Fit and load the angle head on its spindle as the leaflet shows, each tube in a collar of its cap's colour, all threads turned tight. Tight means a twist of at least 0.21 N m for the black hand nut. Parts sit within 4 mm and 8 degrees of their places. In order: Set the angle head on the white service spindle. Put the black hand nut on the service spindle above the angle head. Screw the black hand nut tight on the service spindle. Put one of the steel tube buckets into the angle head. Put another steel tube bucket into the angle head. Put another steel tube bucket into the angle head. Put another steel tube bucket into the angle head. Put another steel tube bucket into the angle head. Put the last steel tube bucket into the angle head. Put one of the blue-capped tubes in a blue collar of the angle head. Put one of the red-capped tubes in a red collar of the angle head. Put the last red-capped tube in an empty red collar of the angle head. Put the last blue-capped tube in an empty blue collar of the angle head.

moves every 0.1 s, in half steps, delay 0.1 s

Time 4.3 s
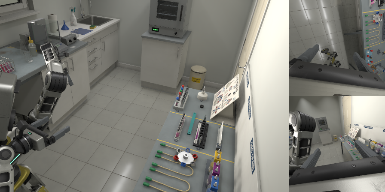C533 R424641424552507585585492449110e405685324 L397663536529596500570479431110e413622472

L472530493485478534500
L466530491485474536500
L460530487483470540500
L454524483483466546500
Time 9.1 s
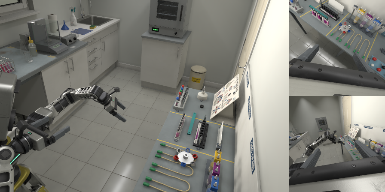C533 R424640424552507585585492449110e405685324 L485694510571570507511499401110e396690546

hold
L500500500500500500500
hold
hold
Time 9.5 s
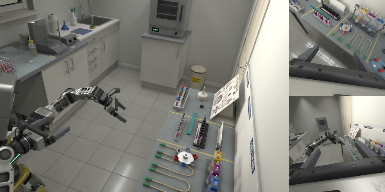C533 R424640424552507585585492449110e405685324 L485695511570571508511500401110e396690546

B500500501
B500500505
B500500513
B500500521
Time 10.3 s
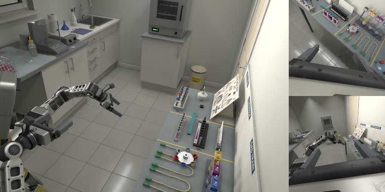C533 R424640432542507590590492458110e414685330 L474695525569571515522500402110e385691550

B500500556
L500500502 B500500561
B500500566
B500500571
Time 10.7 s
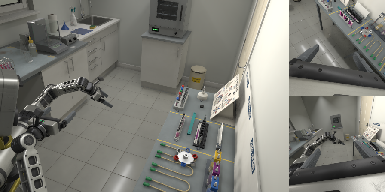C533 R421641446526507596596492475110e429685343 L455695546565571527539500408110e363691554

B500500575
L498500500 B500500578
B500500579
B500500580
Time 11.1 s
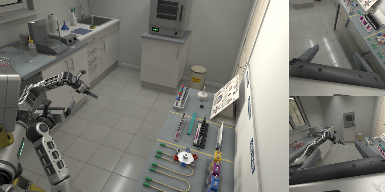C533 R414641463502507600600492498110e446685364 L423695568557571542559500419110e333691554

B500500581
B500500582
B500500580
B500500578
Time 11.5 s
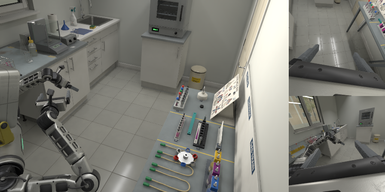C533 R402641479477507597597492523110e458685390 L384695582545571555578500437110e301691547

B500500575
B500500572
B500500568
B500500564
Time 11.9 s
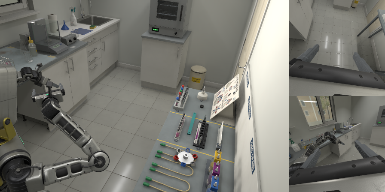C533 R389641490456507589589492545110e463685417 L347695587531571563590500456110e274691533

B500500558
L502500500 B500500552
B500500545
B500500538
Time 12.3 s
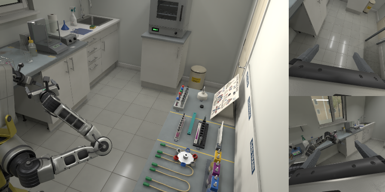C533 R377640496441507580580492559110e462685438 L319695584520571568596500473110e255691518

B500500531
L502500500 B500500524
B500500516
R502500500 L502500500 B500500508
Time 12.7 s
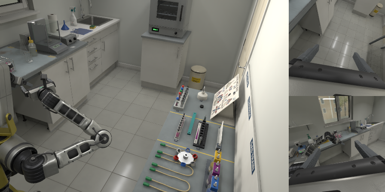C533 R370640498434507575574492566110e460685450 L305695581513571569598500481110e246691508

B501500502
B504500500
L502502502 B508500500
B512500500
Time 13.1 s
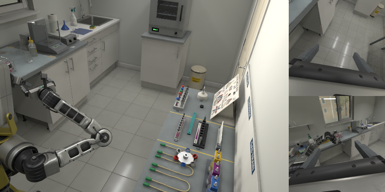C533 R370640499433507574574492567110e460685452 L305695582513571570598500482110e246691507

B515500500
L500500500 B519500500
B523500500
B527500500
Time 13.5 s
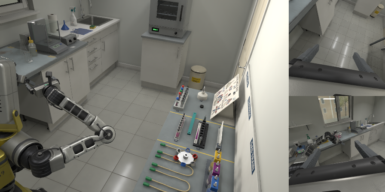C533 R374640505434507574574492567110e464685457 L309695588513571570598500482110e249690513

B530500501
B533500501
R500500500 B537500500
B540500500
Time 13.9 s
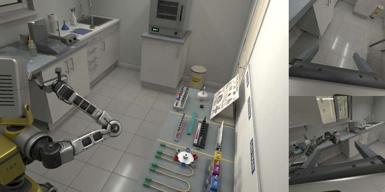C533 R381640517433507574574492567110e471685469 L316695600513571570598500482110e256690524

B543500500
B546500501
B550500501
B553500501
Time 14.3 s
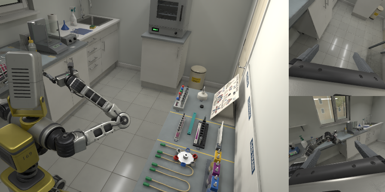C533 R392640534433507574574492567110e481685485 L326695617513571570598500482110e266690540

B555500500
B557500500
B559500501
B562500501
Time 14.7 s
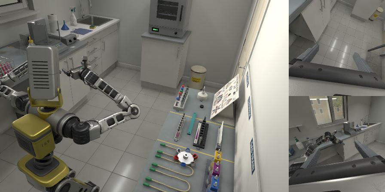C533 R405640555433507574574492567110e494685506 L339695638513571570598500482110e279690560

B564500501
B566500500
B568500500
B569500501
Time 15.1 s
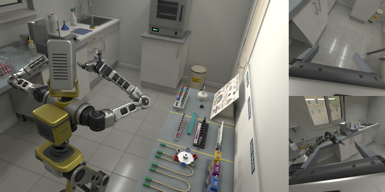C533 R420640580433507574574492567110e508685530 L354695662512571570598500483110e294690584

B570500501
B571500501
B573500501
B574500501
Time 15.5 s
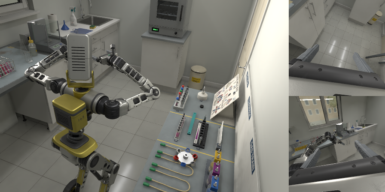C533 R436640607433507574573492568110e525685557 L371695689512571570599500483110e310690610

B574500501
B574500501
B574500500
B574500500
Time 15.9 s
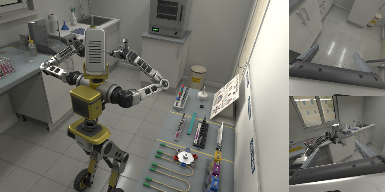C533 R454640635433507574573492568110e542685585 L387695717512571570599500483110e327690638

B574500501
B574500501
B573500501
B572500501
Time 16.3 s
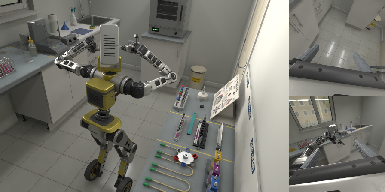C533 R473640667432507573573492568110e564685621 L407695749512571570599500483110e348690673

B572500501
B571500500
B569500500
B567501501
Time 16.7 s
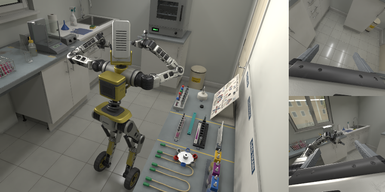C533 R487641691432507573573492568110e576685641 L421695772512571570599500484110e361690693

B565501501
B563500501
B562500501
B560500501
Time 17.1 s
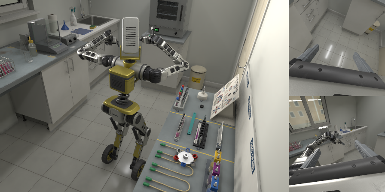C533 R502641715432507573573492568110e591685667 L435695797511571570599500484110e375690718

B557500500
B554500500
B551500500
B549500501
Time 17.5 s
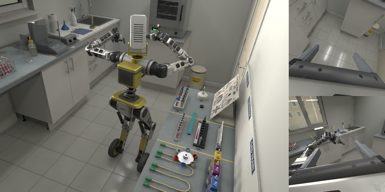C533 R515640737432507573573492568110e604685689 L448695818511571570599500484110e389690740

B546500501
B543500501
B539500500
B536500500
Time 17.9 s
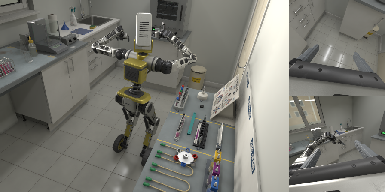C533 R525641754432507573572492569110e615685707 L458695835511571570599500484110e399690758

B533500500
B530500500
B526500500
B522500501
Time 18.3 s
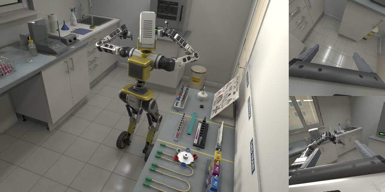C533 R532641766432507573572492569110e622685720 L465695848511571570599500484110e407690771

B518500501
B515500500
B511500500
B507500500
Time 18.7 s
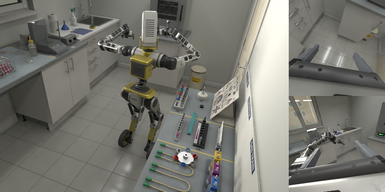C533 R536640773432507573572492569110e627685727 L469695854511571570599500484110e411690778

hold
hold
hold
B501500497
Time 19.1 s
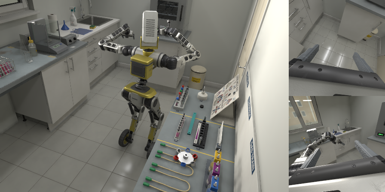C533 R536640774432507573572492569110e628685729 L469695855511571570599500484110e412690779

B502500491
B502500483
B503500474
L502500500 B504500466
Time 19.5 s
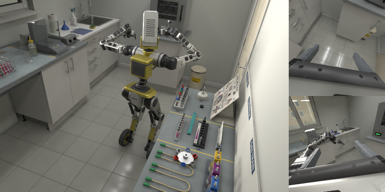C533 R539640774435507575575492566110e629685726 L475695857514571569598500481110e414690782

R502500500 B505500459
B506500453
B506500446
L502500500 B507499440
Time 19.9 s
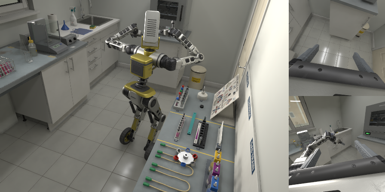C533 R550640772445507583583492555110e632685714 L498695863523571567595500468110e426690796

B507499434
B508499430
B509500426
R502500500 B509500423
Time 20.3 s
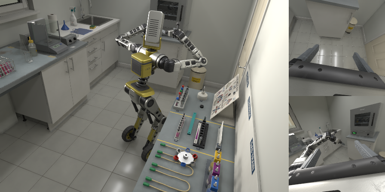C533 R567640765464507593593492537110e635685693 L535695866536571561586500449110e450690814

L502500500 B509499421
R500500498 B509499420
B509499420
B509499420
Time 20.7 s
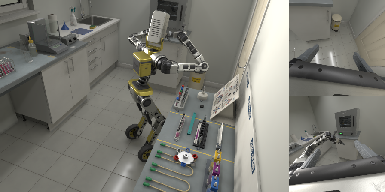C533 R586641752490507599599492510110e630685661 L583695858551571548569500427110e491689833

B509499421
B509500423
B508500426
B508500429
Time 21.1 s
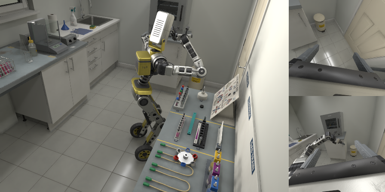C533 R598641739512507599599492489110e623685643 L617695843560571537552500415110e517689838

B508499434
B507499439
B506500445
L498498502 B506500451
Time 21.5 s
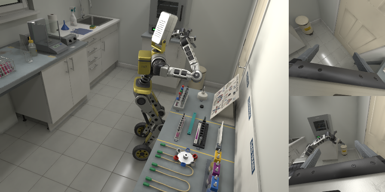C533 R606641723533507594594492468110e608685622 L648695820567571523532500405110e554689836

R500500502 B505500458
B504500466
L498500500 B503500474
L498500502 B502500481
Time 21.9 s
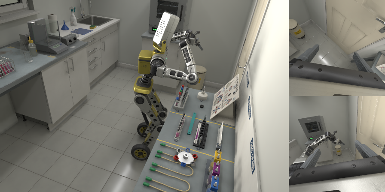C533 R609641715542507590590492458110e602685615 L660695808569571516522500402110e567690834

R500500502 B501500489
L498500502
hold
hold
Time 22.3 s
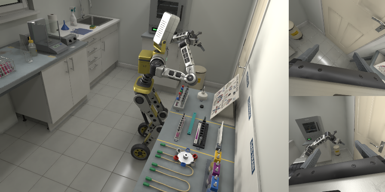C533 R610641713545507589589492456110e599685612 L663695804569571514519500402110e572690832

hold
R498502484500502500460
R497504464500504502460
R496510434500508504460
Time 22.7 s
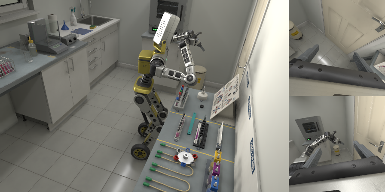C533 R610641711546507589589492455087e598685611 L663695804569571513519500402110e572690832

R494518410500512506485
R493524398500514508500
R495528394500516508500
R495532392498518508500
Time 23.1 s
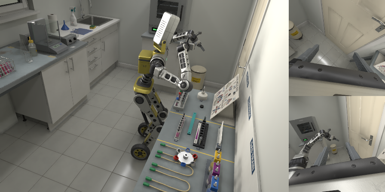C533 R608645691553509584584497447056e587691598 L663695804569571513519500402110e572691832

R493534392498518510500
R493538392500520512500
R493540394500522512500e387546461
R491544396498524512500e401552479
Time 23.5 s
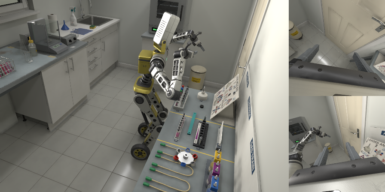C533 R607653667565514575575502434056e564701583 L663695804569571513519500402110e572691832

R489546396498526514500e426562498
R489550394500528514500e454570517
R489552394500528514500
R487554396500528514500
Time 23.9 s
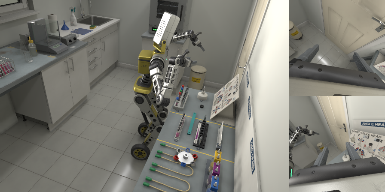C533 R604663644576522561561508421056e548714583 L663695804569571513519500402110e572691832

R485554396498530516500
R487556394498532516500
R487558396500532516500
R485560396500532518500e451534521
